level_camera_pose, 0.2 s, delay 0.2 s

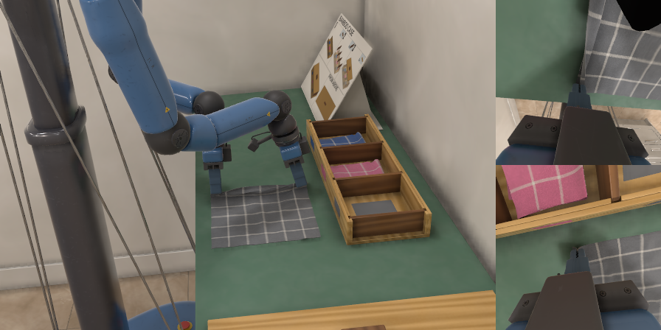R 83 791 1363, 24 97 1, 6 0 -100, 2. L -137 791 1351, -2 100 -7, 5 -7 -100, 1. Base. Camera 825, -3 47 88, 100 7 0
R521698591524597501506500400002 L466698588498600493505493400001 B500500500

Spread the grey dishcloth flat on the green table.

R520701595524597501507500400036 L465701591500600500507500400036
